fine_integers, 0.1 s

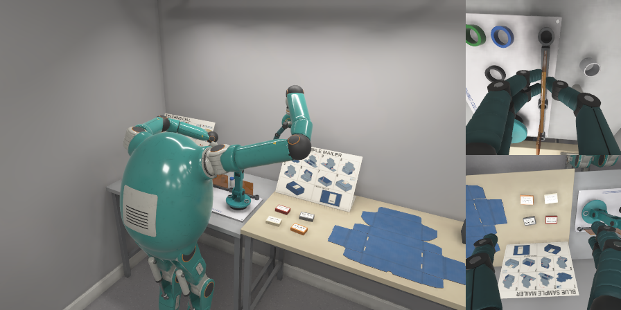R 306 -426 449, 0 1 -100, 0 100 1, 126, tips 0 -75 146, 12 74 147, -12 74 147. L 497 99 88, -5 -8 -100, 100 -1 -5, 0, tips 0 9 145, 12 -7 146, -12 -7 147. Base. Camera -992 -867 985, 80 45 -40, 49 -87 1
30552,-42580,44851,34,-31378,-134,12610,0,-7490,14558,1151,7366,14673,-1152,7366,14673,49655,9914,8775,22102,21919,-1461,0,0,916,14509,1152,-745,14592,-1151,-684,14686,0,0,0

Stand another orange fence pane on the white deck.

30563,-42580,44862,34,-31379,-135,12610,0,-7487,14560,1151,7360,14675,-1152,7360,14675,49654,9914,9028,22090,21920,-1461,51,0,1075,14510,1151,-898,14592,-1152,-840,14688,1,-2,0
